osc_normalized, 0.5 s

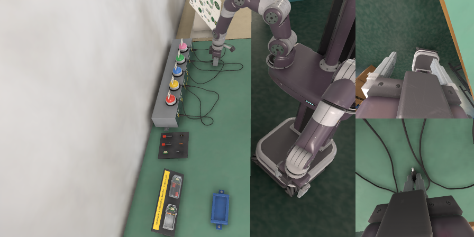R 202 -539 14, 13 -13 -98, -71 -71 0, 10. L 498 262 102, 0 0 -100, 0 -100 0, 94. Base. Camera 902 432 1097, -21 -58 -79, -80 56 -20

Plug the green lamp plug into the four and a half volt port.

[0.177, 0.134, 0.200, 0.000, 0.000, 0.000, 1.00, 0.002, -0.003, 0.000, 0.000, 0.000, 0.000, -1.00, 0.000, 0.000, 0.000]
